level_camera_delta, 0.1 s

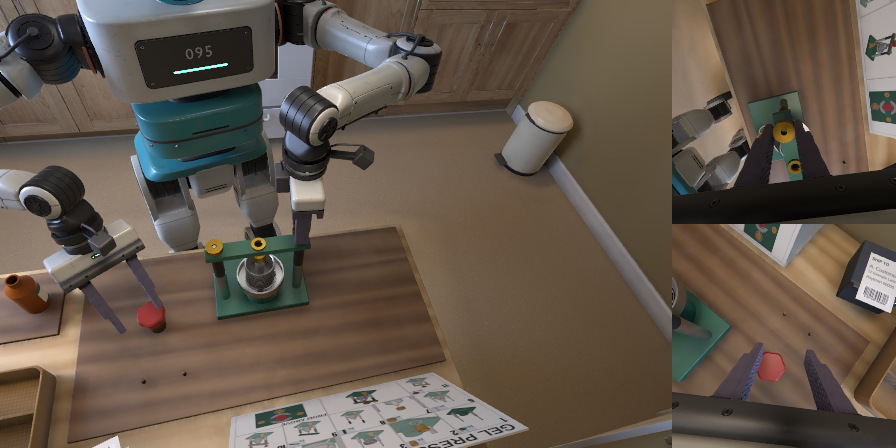R -273 721 291, 29 91 -30, -71 -1 -70, 60. L 8 606 418, 0 100 0, 14 0 -99, 29. Base. Camera 860, 10 81 58, 99 -12 0

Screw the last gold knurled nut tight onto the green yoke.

R500500500 L500501500500500500496 B500500500
